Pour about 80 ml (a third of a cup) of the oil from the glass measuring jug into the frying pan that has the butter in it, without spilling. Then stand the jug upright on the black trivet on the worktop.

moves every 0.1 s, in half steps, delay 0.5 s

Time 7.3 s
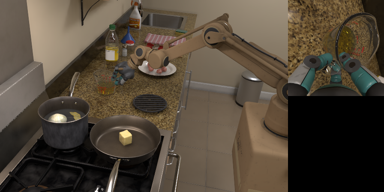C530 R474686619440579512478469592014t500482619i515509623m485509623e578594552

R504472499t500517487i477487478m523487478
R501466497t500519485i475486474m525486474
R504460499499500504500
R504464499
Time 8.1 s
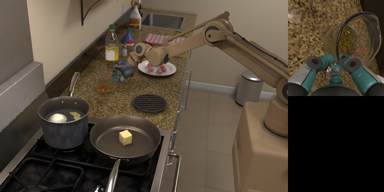C530 R474682619441580512477469593008t500485618i512507621m488507621e579592551

R504494499501500504500
R504492499
R504476499
R505458494
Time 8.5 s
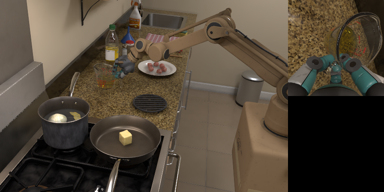C530 R474677619440579511478470593007t500486618i512507621m488507621e580589551

R508440485
R514428472
R522426451
R531432433
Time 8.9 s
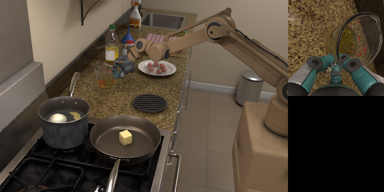C530 R474677619440579512478470593007t500486618i512507621m488507621e580588551

R537442417501498504500
R539454410503498503500
R539466406
R541472403
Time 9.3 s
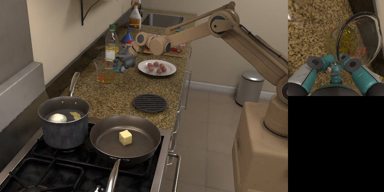C530 R475666616440579512478470593007t500486618i512507621m488507621e582579548

R543478403501498504500
R543482403501498502500
R543482403501498497500
R540482401500498494500
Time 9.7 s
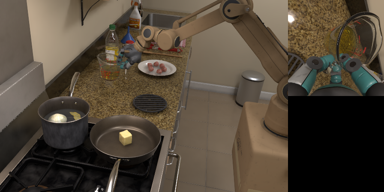C530 R482655601440579512477469592007t500486618i512507621m488507621e589562538

R539482399499500490500
R537482400496500487500t500517485i475487475m525487475
R536482401495498485500i475487475m525487475
R536482401496498482500i475487475m525487475
